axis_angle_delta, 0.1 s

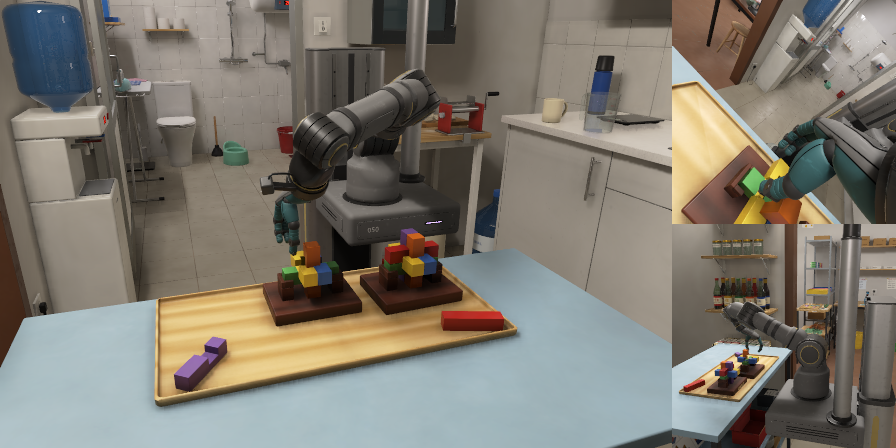R 402 -293 939, 4 -6 -100, -100 -7 -4, 47, tips 13 10 105, 18 69 105, 4 69 106. Base. Camera 1185 -461 1274, -89 29 -35, 31 95 0

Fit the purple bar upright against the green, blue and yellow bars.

position: 3.9 -4.5 -0.3; rotation: -0.47 -0.08 0.88 18.3; gripper: 4.7; thumb: 0.0 0.0 0.0; index: 0.0 -0.1 0.0; middle: 0.0 0.0 0.0
base: 0.0 0.0 0.0
